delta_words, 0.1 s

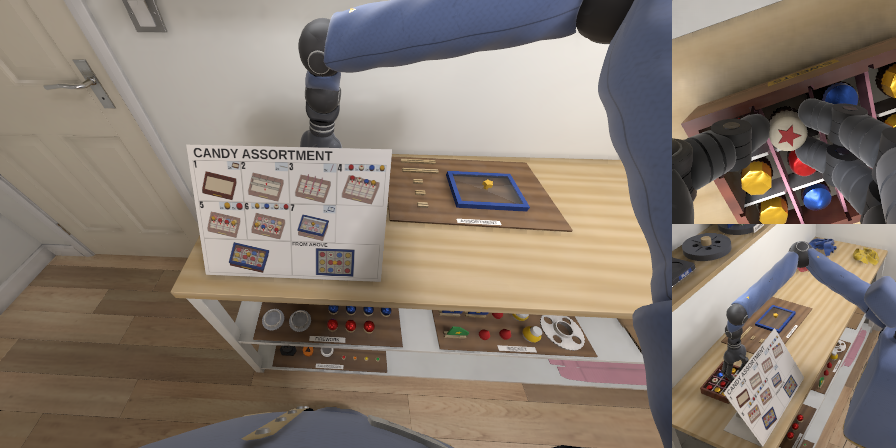R -49 495 594, -8 100 3, -91 -8 41, 18, tips 0 -21 177, 15 19 178, -15 20 179. Base. Camera 553, 0 75 67, 100 0 0

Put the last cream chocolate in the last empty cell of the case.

R right 0 open 4t500498500i500503500m500503500 B500500500
